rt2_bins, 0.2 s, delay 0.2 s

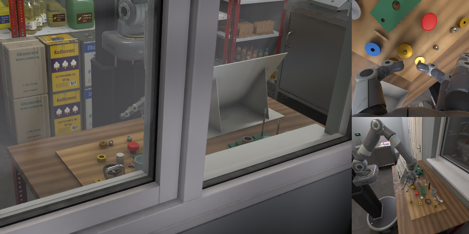R 528 -159 901, -8 -6 -100, -79 -60 10, 28, tips 0 -27 158, 30 122 159, 0 25 160, -30 122 159. Base. Camera 1800 -945 1641, -75 51 -43, 54 84 6

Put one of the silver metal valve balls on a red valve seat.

0 118 114 125 128 127 115 208 128 128 128 128 128 128 128 128 128 128 128 128 128 128 128
